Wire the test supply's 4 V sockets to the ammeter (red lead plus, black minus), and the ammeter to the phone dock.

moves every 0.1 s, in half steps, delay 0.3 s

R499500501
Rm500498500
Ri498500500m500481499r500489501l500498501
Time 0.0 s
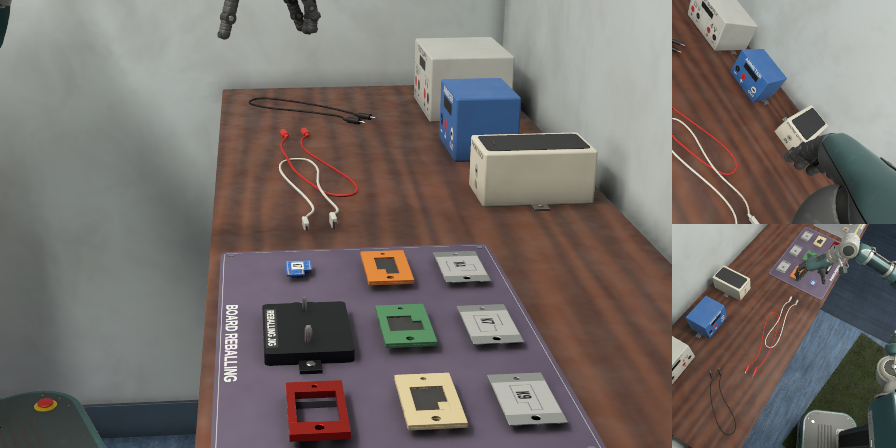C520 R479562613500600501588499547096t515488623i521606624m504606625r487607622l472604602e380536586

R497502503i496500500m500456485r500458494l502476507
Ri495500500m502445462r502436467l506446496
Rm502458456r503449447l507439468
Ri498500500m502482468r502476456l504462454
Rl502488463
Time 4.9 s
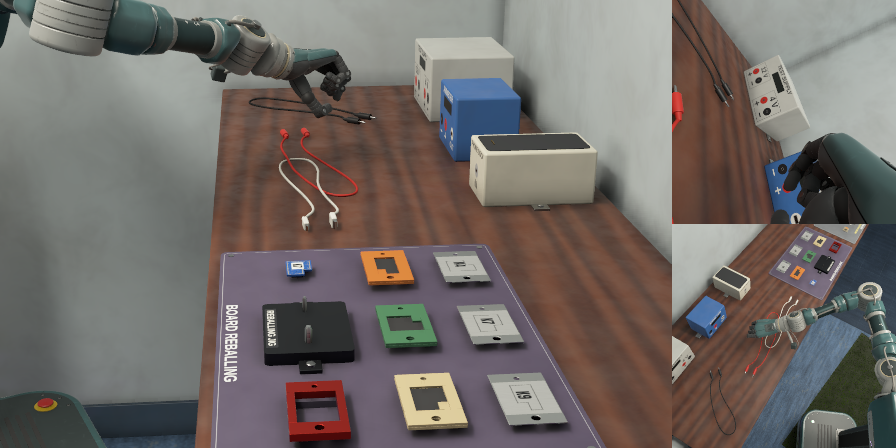C520 R504607687561578514534458584009t517530607i518564607m506543575r490540566l478539560e416556600

R512528508487448474500
R524534500477446475500
R505530506473440479500
R472520517473434482500
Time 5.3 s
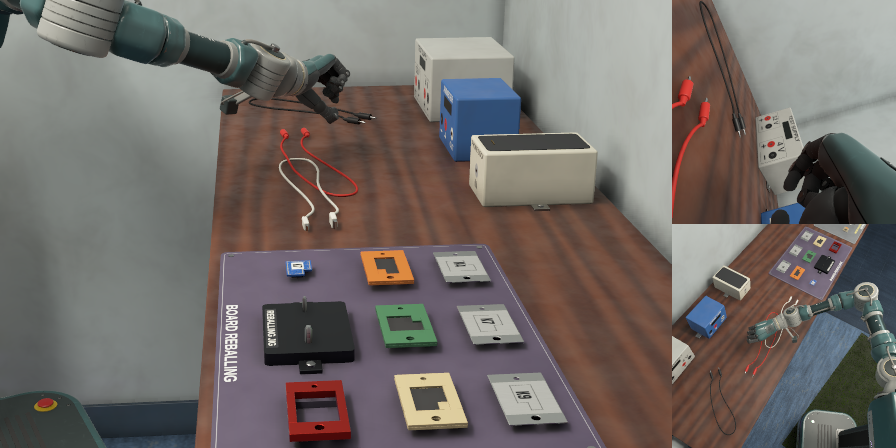C520 R506612691565566537488462591009t517530607i518564607m506543575r490540566l478539560e420557603

R450514516471430486500
R443514500468430491500e527482527
R449514482465434494500e527474527
R448508472465434497500e528472528
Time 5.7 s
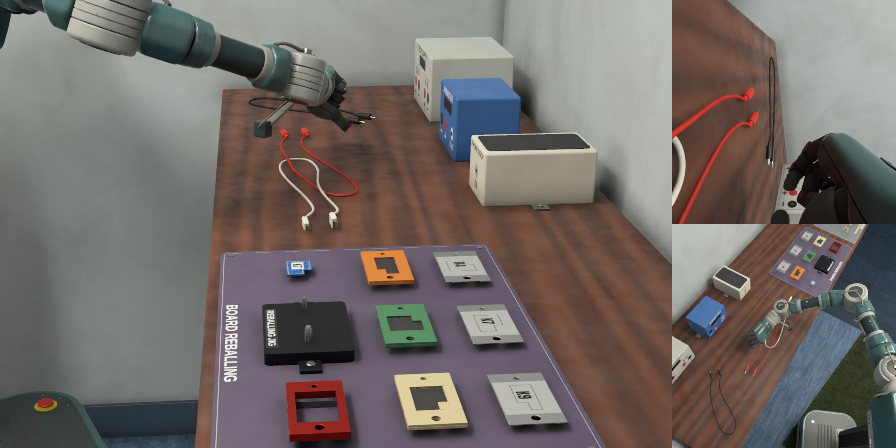C520 R502616694555567550446482582009t517530607i518564607m506543575r490540566l478539560e427557610

R429500475462430499500e526472525
R419504476455428503500
R428518465446434506500
R446524452442442504500e528472540
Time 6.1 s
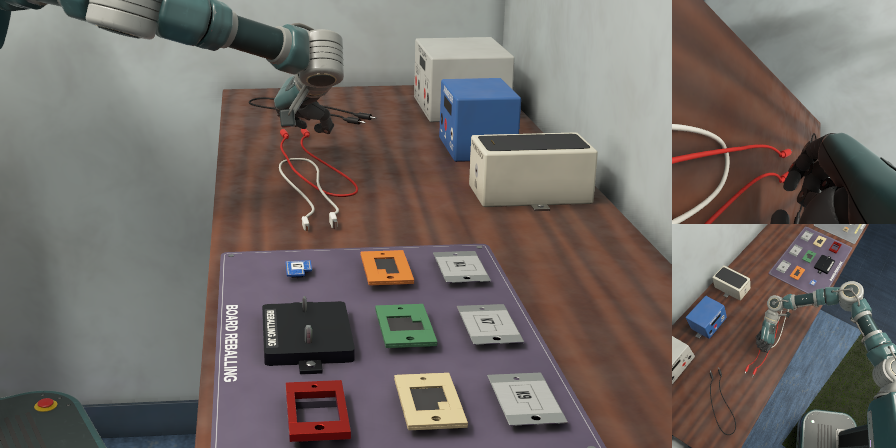C520 R489619688531579552412502548009t517530607i518564607m506543575r490540566l478539560e432551615

R463516441442450501500
R475504436443456500500
R486492437445460501500
R496482442448466499500
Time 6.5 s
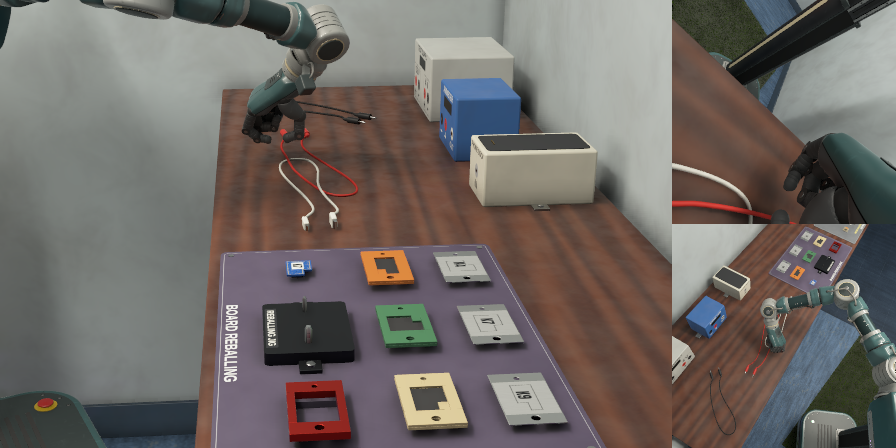C520 R477623677512596524401512504009t517530607i518564607m506543575r490540566l478539560e436546621

R504476448452472498500
R505474452456476496500
R508470461461480495500
R509470468466484495500
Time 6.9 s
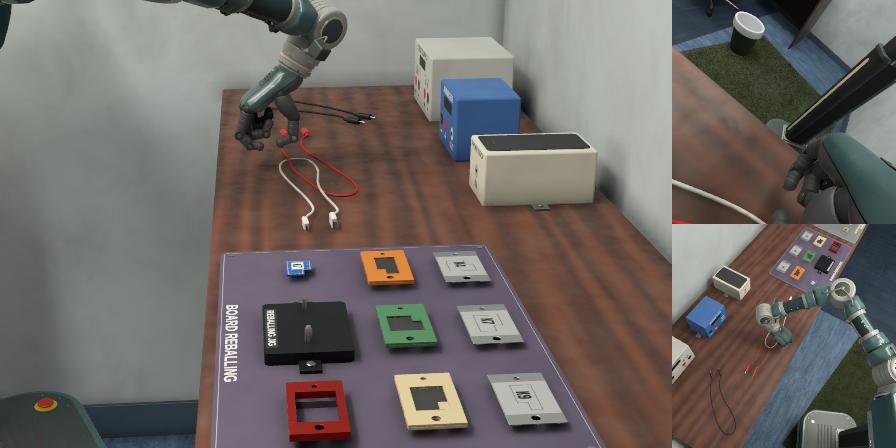C520 R477620662512599489404509475009t517530607i518564607m506543575r490540566l478539560e439541627

R508474474472486496500
R505482479476490497500
R499490484482492500500
R498496491490496501500
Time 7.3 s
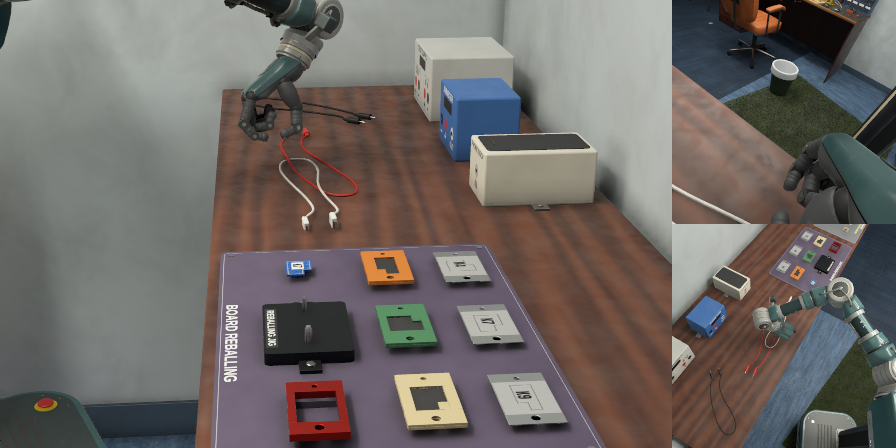C520 R480612652518592465408503460009t517530607i518564607m506543575r490540566l478539560e441538630

R497498497494498500500
hold
hold
hold
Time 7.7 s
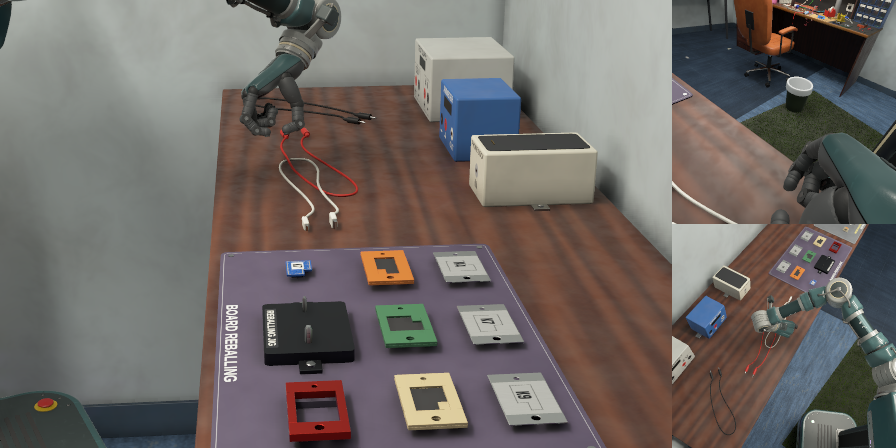C520 R480611650519589459409500458009t517530607i518564607m506543575r490540566l478539560e442538632

R497502500 B501499505
B504498516
B509497531
B513495545
B516494557
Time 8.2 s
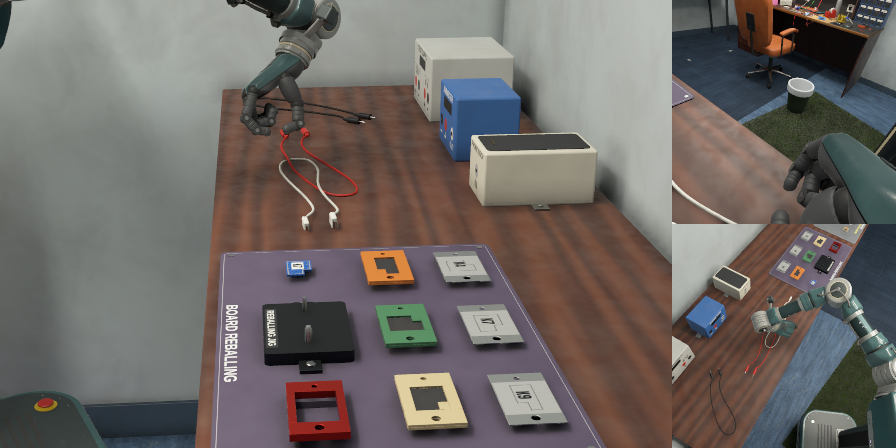C520 R482611652520589459410500456009t517530607i518564607m506543575r490540566l478539560e443538634

B518493566
B520492572
B521492574
B521492574
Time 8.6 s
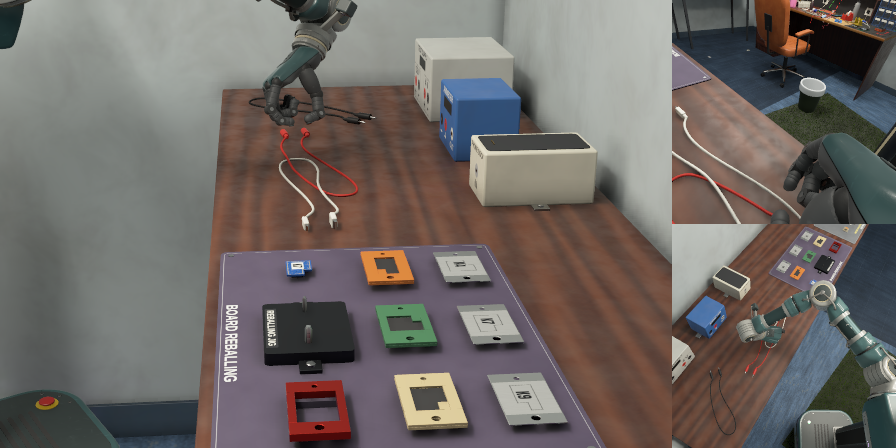C520 R492611674525589462417500445009t517530607i518564607m506543575r490540566l478539560e459538653

B519493570
B517494564
B515495554
B512495542
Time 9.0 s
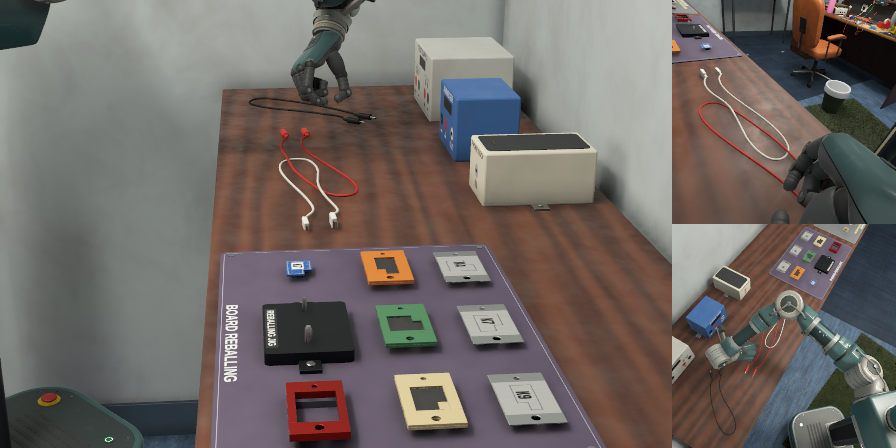C520 R503611710533589468431500428009t517530607i518564607m506543575r490540566l478539560e475538683

B507497529
B503500514
hold
hold
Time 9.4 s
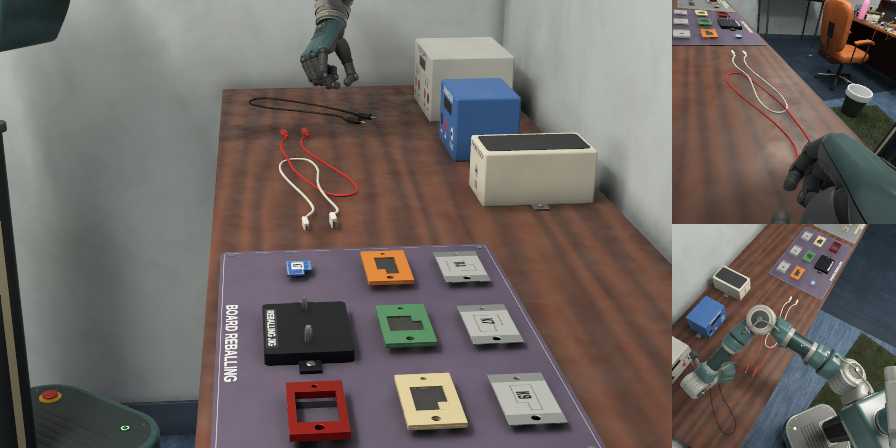C520 R507612737537589473442499418009t517530607i518564607m506543575r490540566l478539560e482537702

hold
hold
hold
hold
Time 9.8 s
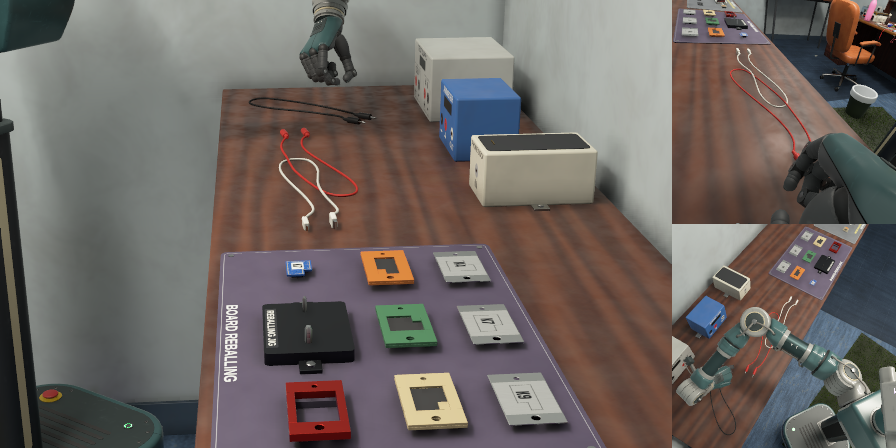C520 R506611739538589474443500418009t517530607i518564607m506543575r490540566l478539560e482537702

hold
R494508503
R494520505
R494538505500498500500
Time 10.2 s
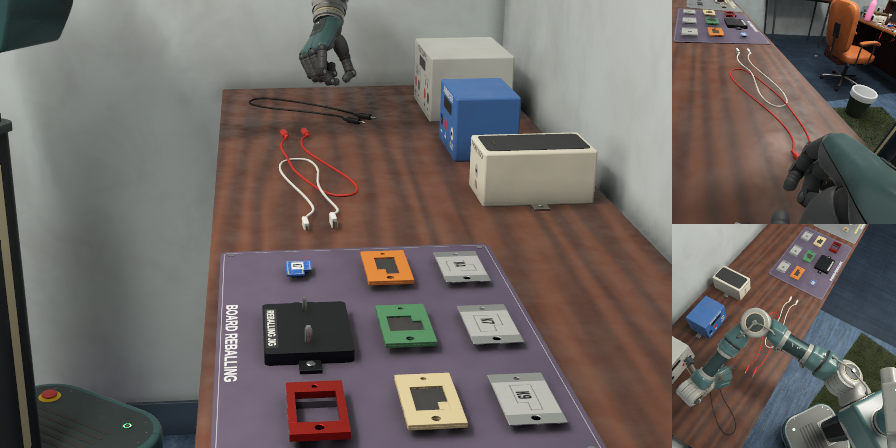C520 R506611739538589474443500418009t517530607i518564607m506543575r490540566l478539560e482537703

R494552503
R496550498
R496536498
R496518498
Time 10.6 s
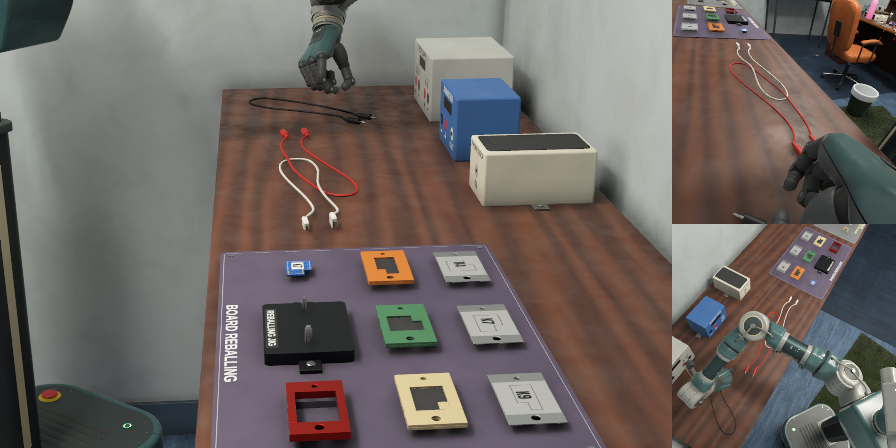C520 R505619740538589474444500417009t517530607i518564607m506543575r490540566l478539560e482540706

R496506498
hold
hold
hold
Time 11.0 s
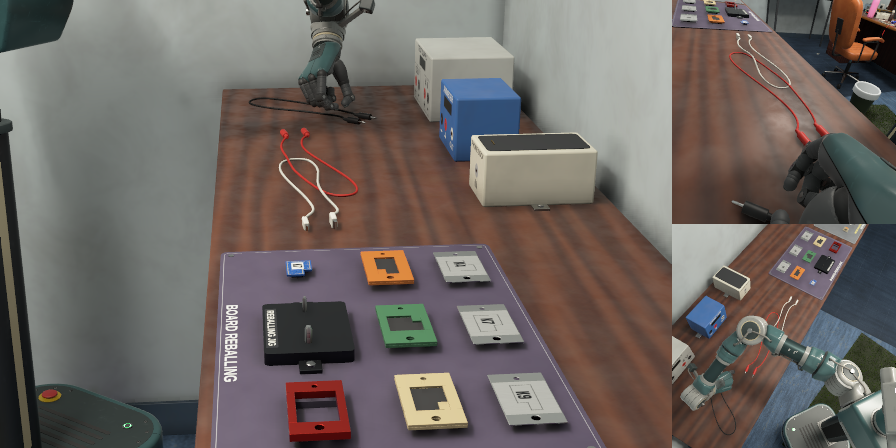C520 R505624740538589474444500417009t517530607i518564607m506543575r490540566l478539560e482543707

hold
R496498498
hold
R496500498
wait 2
R504510496
R512522492
R516532491
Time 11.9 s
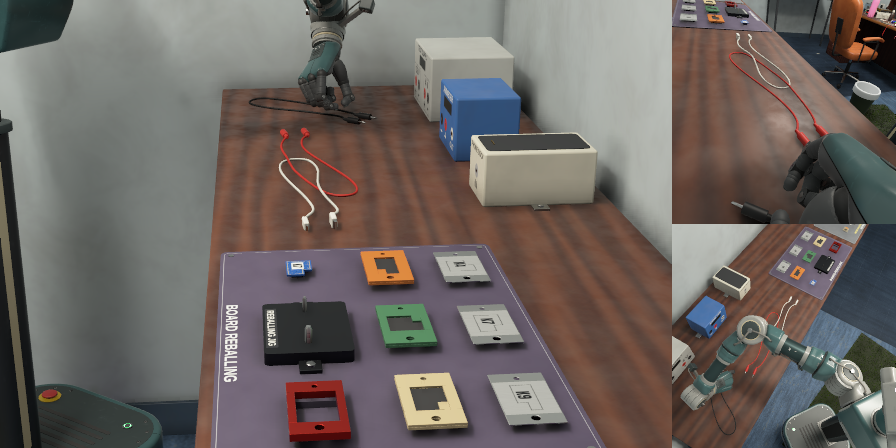C520 R505624740538589474444500417009t517530607i518564607m506543575r490540566l478539560e482542707

R516536491501498499500
R510536493
R505532493e501530507
R502528493e501530504
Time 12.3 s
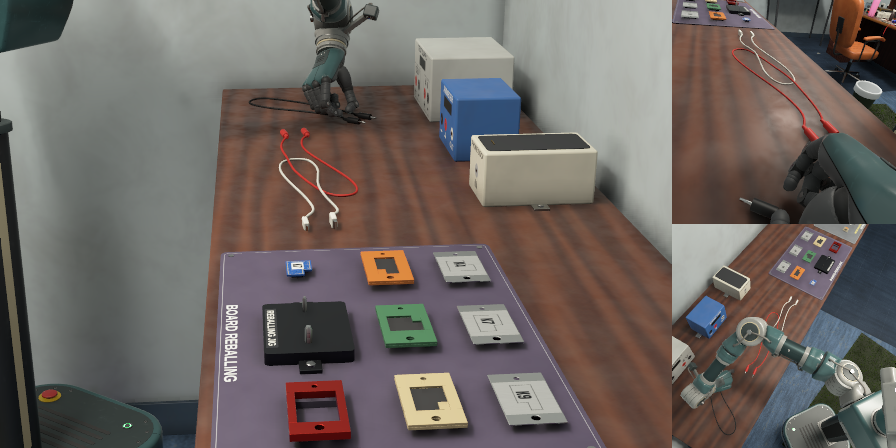C520 R509629739538589475444500417009t517530607i518564607m506543575r490540566l478539560e482545708

R502532493t499502502i499499502
Rt498504502i499498502
R500532494
Rt498503502
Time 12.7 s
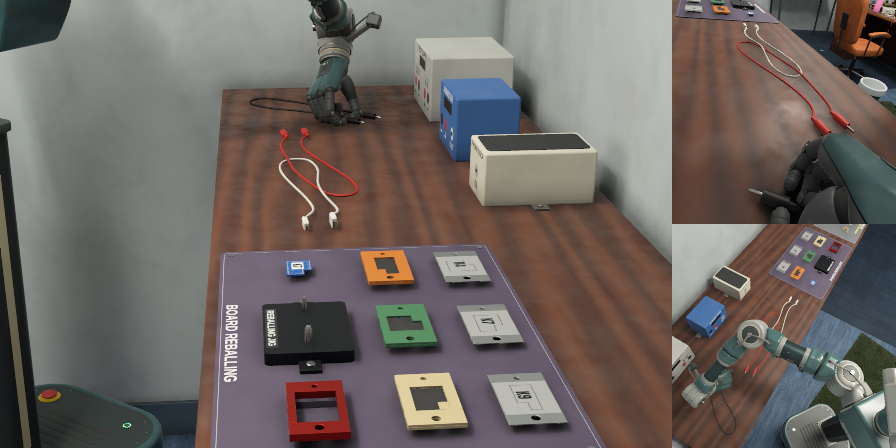C520 R509631739539589475445501416008t519531604i519564605m506543575r490540566l478539560e482548708

hold
hold
Rt498497502i499502503
Rt498500501i499500502m500500498r500500498l500500498
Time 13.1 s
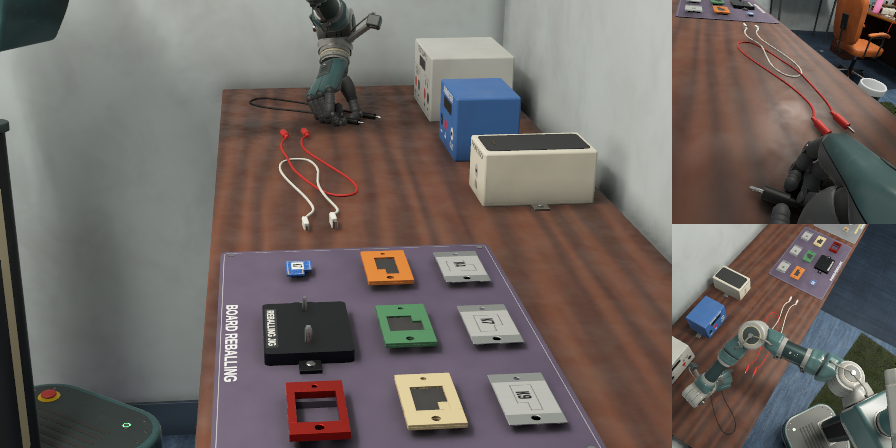C520 R509631738538589475445500417005t520534604i518563605m506543575r490540566l478539560e482549708

Rt498502500i500498501m500500497r500500497l501500497
Rt498502501m500500497
Rm500500497r500500497l501501497
Rm500500497r500500497
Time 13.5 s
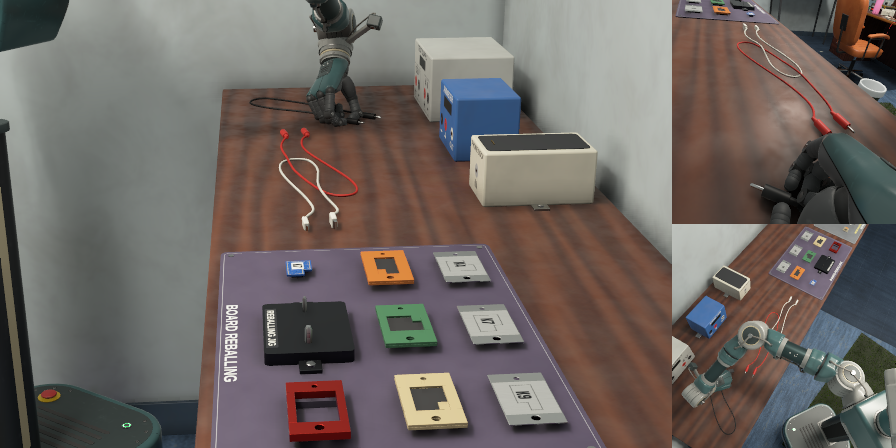C520 R509631738538589475445500417005t520534603i519564604m506543574r490540565l478539559e482549708

hold
Rm500500497r500500497l500500498
hold
Rm500500497r500500497l500500498
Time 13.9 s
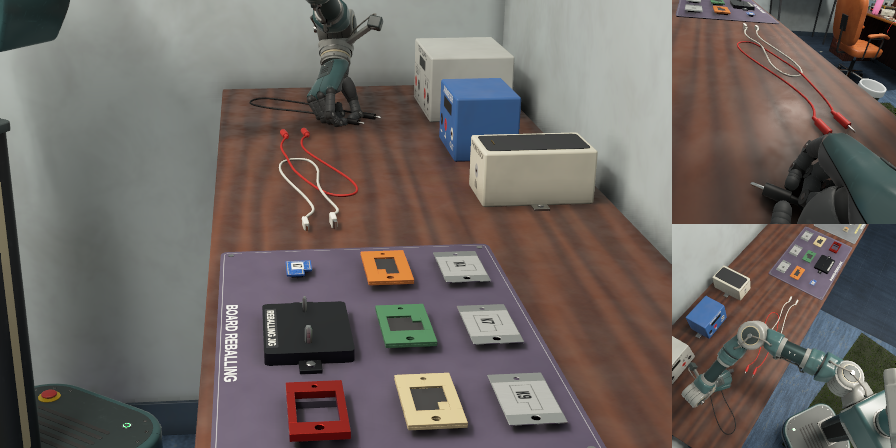C520 R509632739538589475445500417003t520535602i519563603m506544569r490540561l479540555e482549708

hold
Rm500500497r500501498l500501498
hold
hold
Rm500501498r499501499l500501499
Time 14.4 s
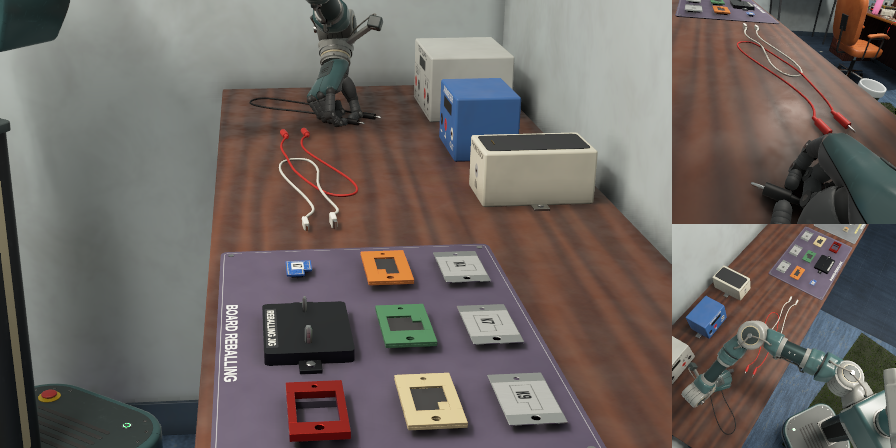C520 R509632739538589475445500417003t520536602i519563603m506544564r490541557l478541552e482549708

R500524494
R497514497
R494502500r500501499
R486488505500500500500
R474474513t498498502i499499502
R468468515t499495502i499502502m500500502r500500501l501499501
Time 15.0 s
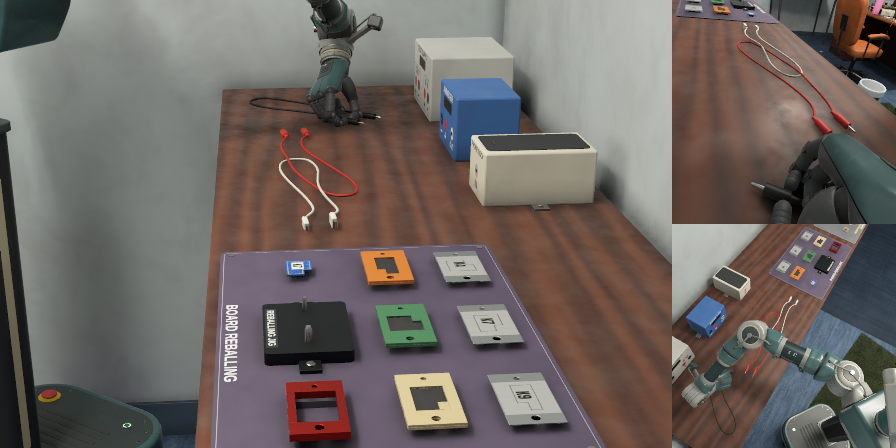C520 R509631739538589475445500417002t520536603i519562604m506545563r490542557l478542551e482548708

R470474514t499494502m500499512r500498510l501497509
R483488508
Rt500498501i500501501m500499508
R497502500m500500502
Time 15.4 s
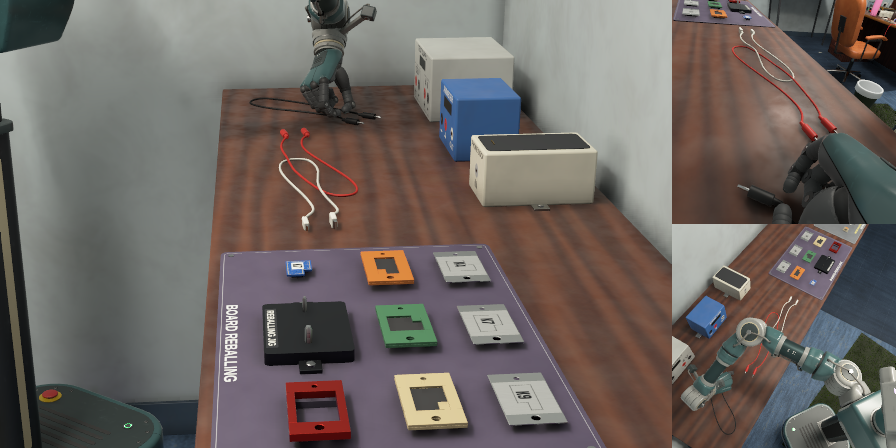C520 R505626741538589475445500416007t518532606i518563607m506544566r490541559l479541553e482546707

hold
hold
hold
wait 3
R505506490
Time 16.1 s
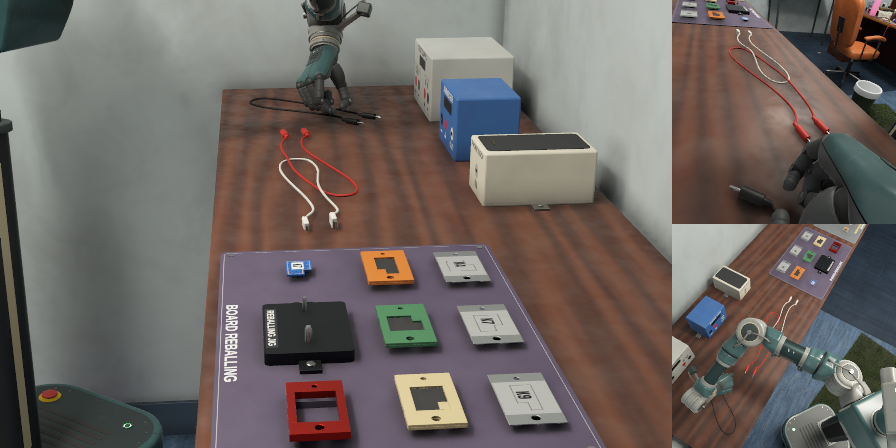C520 R504626742538589475445500417009t518530607i518564608m506543574r490540566l479539560e482546708

R515512481
R523520474500502500500
R524526473500504500500
R517530480
R509528486
R503528492
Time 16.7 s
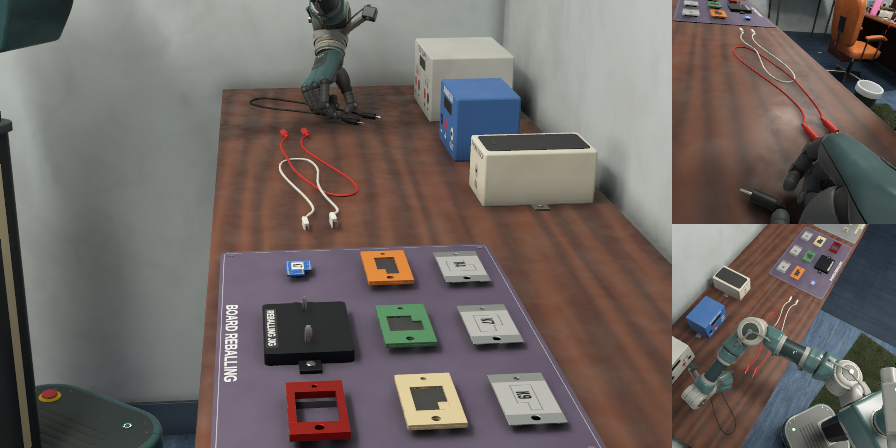C520 R508629738537589475444500417009t518530607i518564608m506543574r490540566l479539560e482548706

R503532492t499502501i499498501
R502530493500500500500t499504502i500497502
R503530494
hold
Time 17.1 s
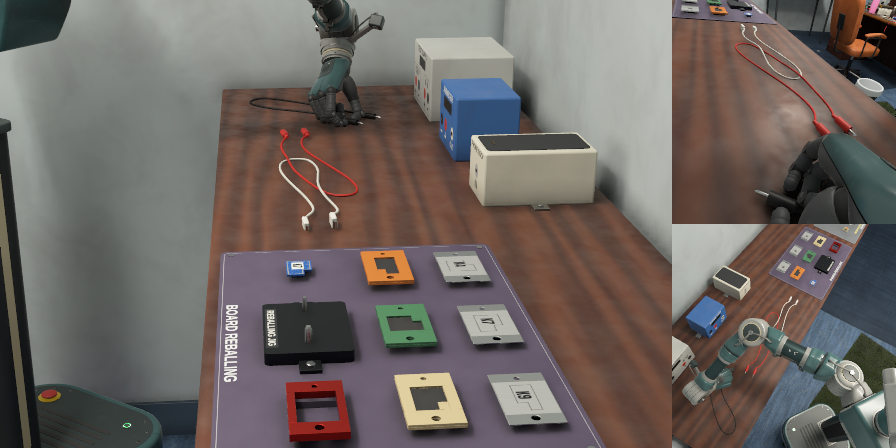C520 R510631737538589475443500417008t519531604i518564606m506543574r490540566l479539560e482549706

Ri499498503
hold
Rt497496502
hold
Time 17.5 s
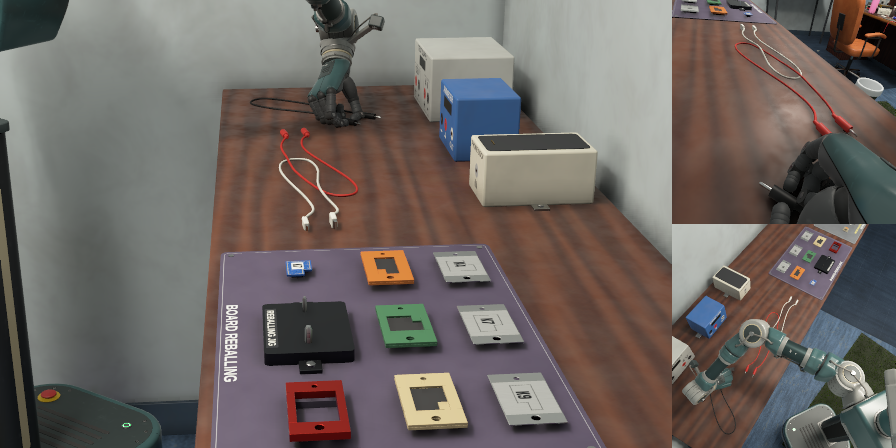C520 R510631737537589474443500418003t520535604i519562605m506543574r490540566l479539560e482549706

Ri500498503
hold
Rt498498503i499503503
Rt498500502i499501502m500501499r500500499l500500498
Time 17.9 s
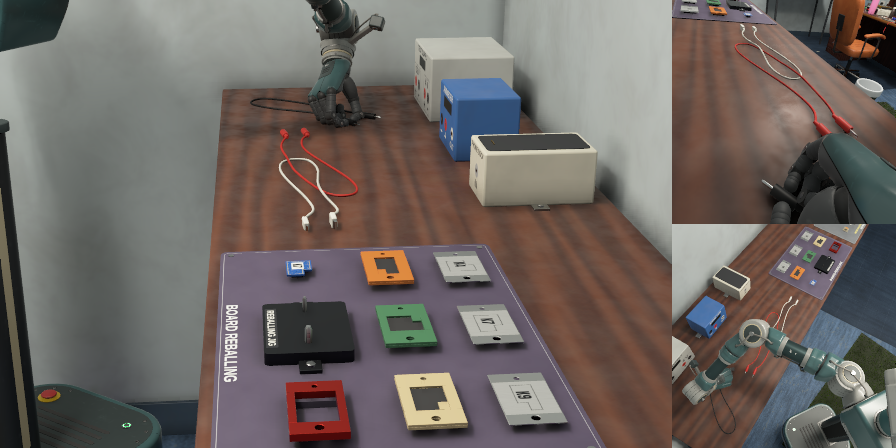C520 R510631736537589474443500418003t520534603i519560604m506543574r490540566l479539560e482549706

Rt498502502i499499502m500500497r500500497
Rm500500497l501500497
Rm500500497r500500497
Rt499501502m500500497r500500497l501501497
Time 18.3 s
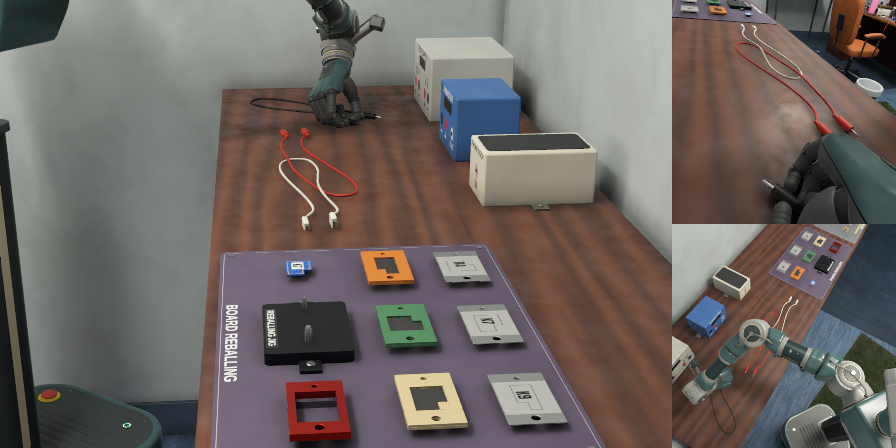C520 R510631736537589474443500418002t520535602i519561603m506544572r490540565l479539559e482549706

hold
Rm500500497r500500497l500500498
Rm500500497r500500497l500500498
Ri500498502m500500498r500500498
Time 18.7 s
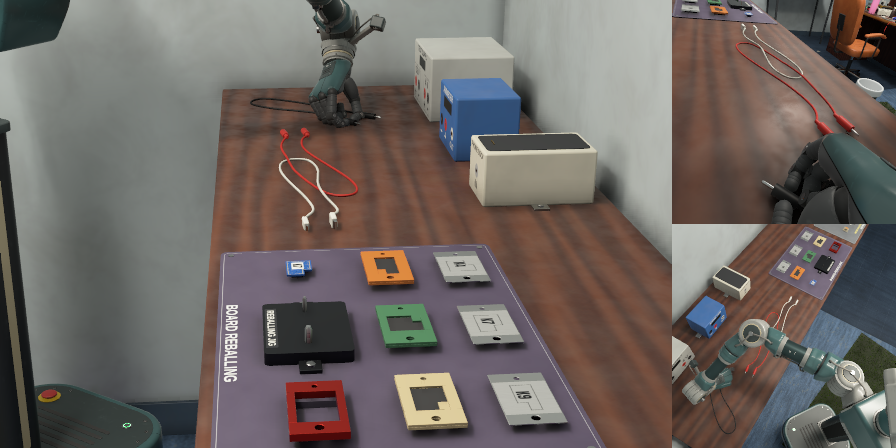C520 R510631736537589474443500418001t520536602i519561603m506544569r490540562l479540556e482549706

Rt500500501i500499501m500500501r500500501l500501500
Rt500499500i500501500m500500502l500500501
hold
hold
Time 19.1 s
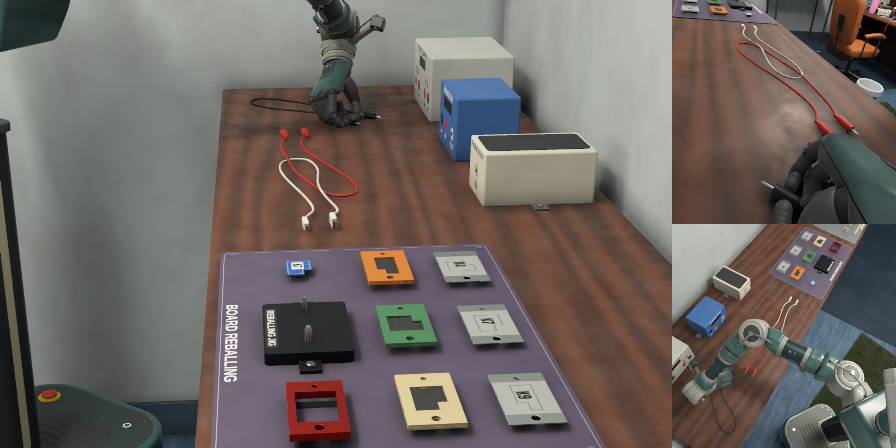C520 R510632736537589474443500418001t520536602i519561603m506544566r490540559l479540554e482549706

Rl501500501
R499520496
R497510497t499499502i499500502
R493498498t499498503i499500503
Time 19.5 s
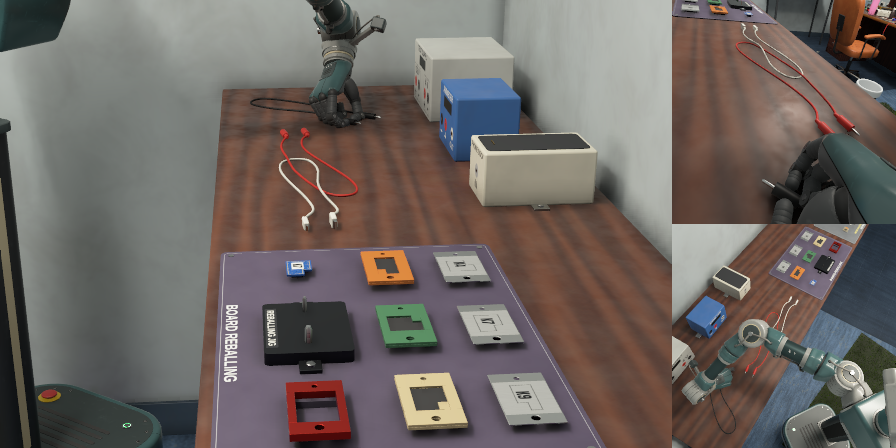C520 R510632736537589474443499418001t520536600i519561601m506544568r490540560l479540555e482549706

R484482506r500500501
R474470513
R469468517t500497501i500500501m500500502r500500501l500500501
R471476515t499496502i500501502m500500504r500500502l500500502
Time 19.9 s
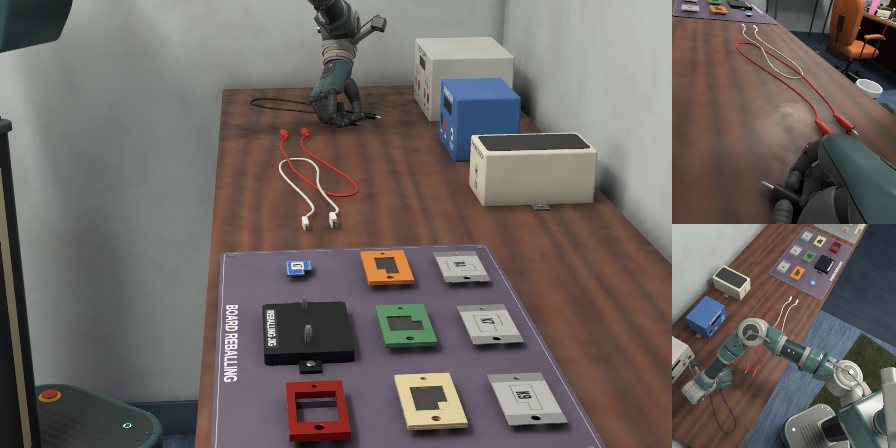C520 R509630737537589474443500418003t519535603i518562604m506544568r490540561l479540555e483548705

R481488509m500501503
Rt498498502i499502502m500500502r500500502l500500502
Rt499499501m500500503r500500502l500500502
Rt499499501m500500502r500500502
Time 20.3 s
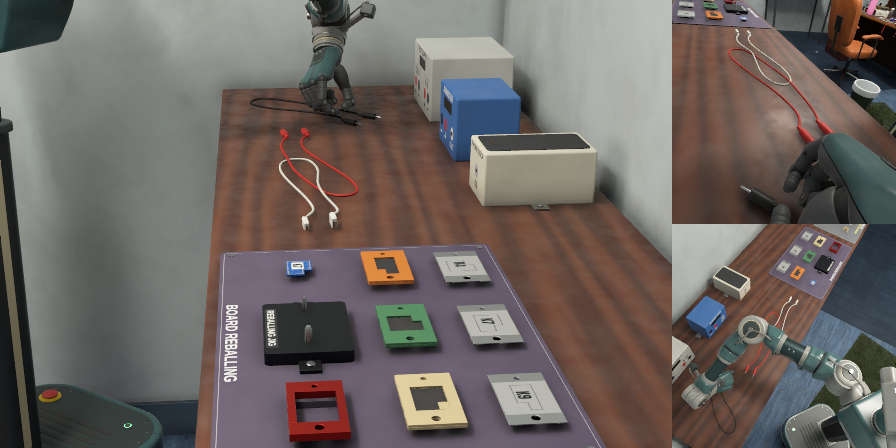C520 R505625740538589475443500418007t519531605i518563606m506544571r490540563l479540557e482546705

Rm500500502r500500502
R503506494500506500500l500499501
R512510489500512500500
R515514487500516500500
R511516488500518500500
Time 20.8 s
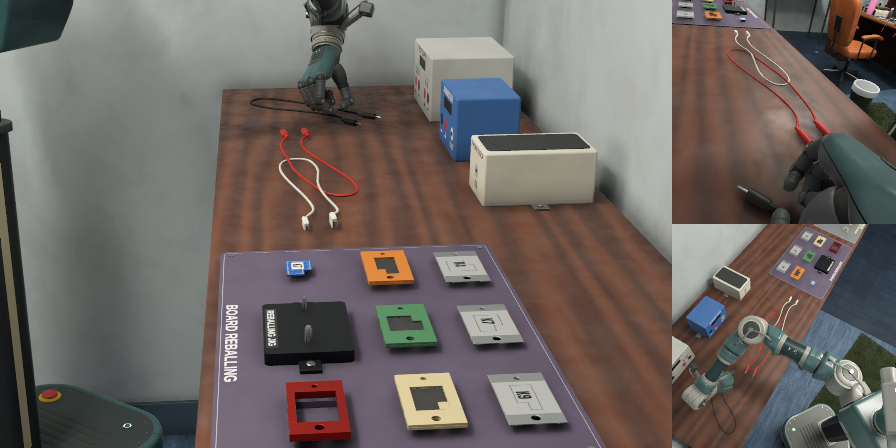C520 R505626739537589474442500418009t518530606i518564607m506543574r490540566l479540559e482546705

R506520492500514500500e498510518
R500522494500508500500
R500518497
R497512497
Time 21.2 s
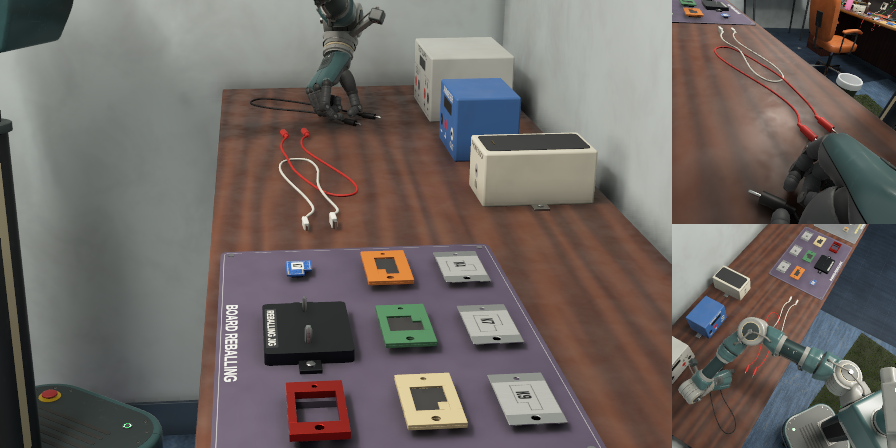C520 R508629737533589470433500426009t517530606i518564607m506543574r490540566l479539560e482548706

R497510497
Rt500504501i501496501
Ri500496501
R497510497
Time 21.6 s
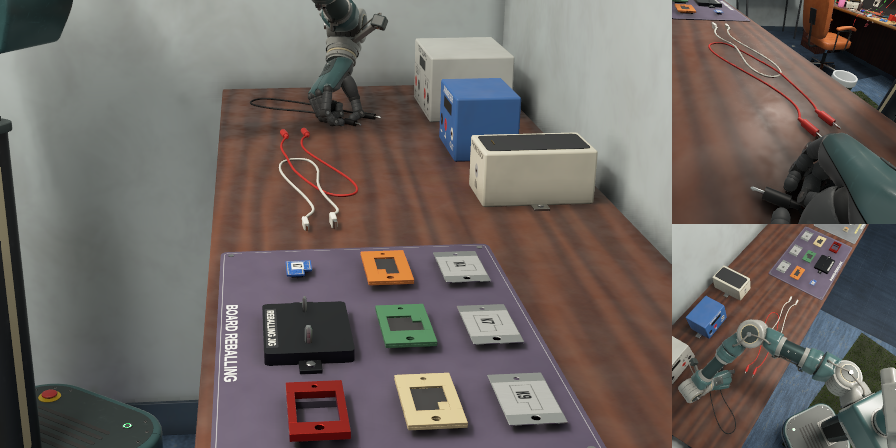C520 R508631737533589469432500427008t518531605i518564607m506543574r490540566l479539560e482549707

Ri500496501
Rt499502501i500496501
hold
Rt499498500i500500501
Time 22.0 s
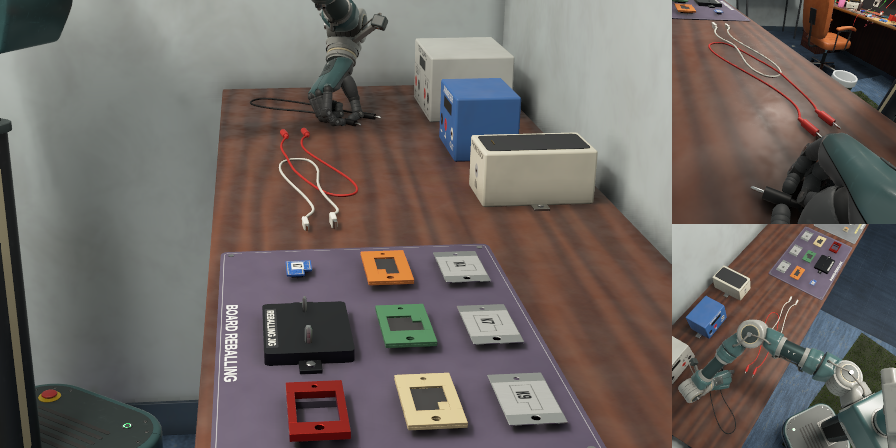C520 R508631737533589469432500427003t519534606i518560607m506543574r490540566l479539560e482549707

Rt499500499i500498499m500500499r500500499l500500499
Rt500503498i501496498m500500497r500500497l501500497
Rt499504499
Rm500500497r500500497l501501497
Rm500500497r500500497l501501497
